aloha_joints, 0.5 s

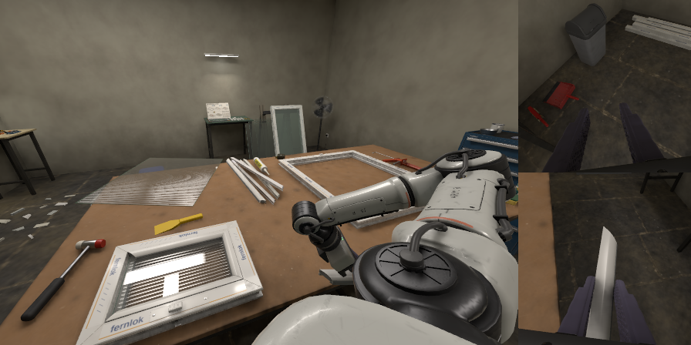R joints 72 114 -100 132 -110 110 172, 47 -544 135, -61 -35 -71, -49 87 0, 29. L joints 54 87 -74 89 -139 78 106, 368 740 116, 1 71 -70, 100 -1 1, 44. Torso joints 393. Base. Head -60 24. Camera 113 -80 597, 45 -79 -41, -87 -50 0
[0.949, 1.511, -1.296, 1.559, -2.422, 1.353, 1.857, 0.34, 1.250, 1.986, -1.749, 2.311, -1.918, 1.915, 2.999, 0.22, 0.393, 0.000, 0.000, 0.000, -1.051, 0.420]

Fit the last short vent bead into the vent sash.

[0.952, 1.500, -1.293, 1.553, -2.424, 1.363, 1.854, 0.34, 1.247, 1.991, -1.751, 2.312, -1.921, 1.909, 2.996, 0.00, 0.393, 0.107, -0.012, -0.218, -1.050, 0.422]
